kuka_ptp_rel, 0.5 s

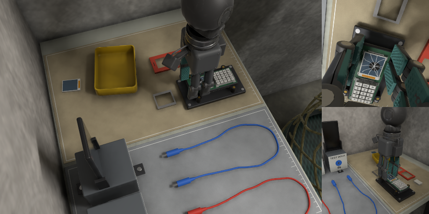R joints 120 -12 16 103 -26 -19 25, 673 13 48, 0 1 -100, 31 -95 -1, 42. Torso joints 715. Base. Camera 747 419 656, 1 -49 -87, -100 0 -1

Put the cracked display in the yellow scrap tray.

PTP_REL {A1 0.05, A2 -0.04, A3 0.01, A4 0.05, A5 0.02, A6 -0.03, A7 0.02}
GRIP(29.3)
